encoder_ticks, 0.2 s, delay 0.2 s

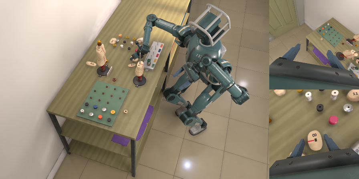R joints 94 65 -106 120 -122 101 129, 415 -388 31, 16 -55 -82, -96 -28 0, 66. L joints 138 64 -87 114 -83 88 43, 433 258 397, 72 -13 -68, -17 -98 0, 91. Torso joints 245. Base. Camera 1108 1055 1585, -27 -56 -78, -90 44 0
3114,2789,842,3414,659,3196,3517,66,3616,2777,1056,3340,1101,3047,2534,91,245,0,0,2048

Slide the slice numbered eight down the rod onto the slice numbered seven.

3108,2786,816,3406,643,3170,3528,66,3615,2778,1055,3342,1100,3046,2535,91,246,0,0,2048
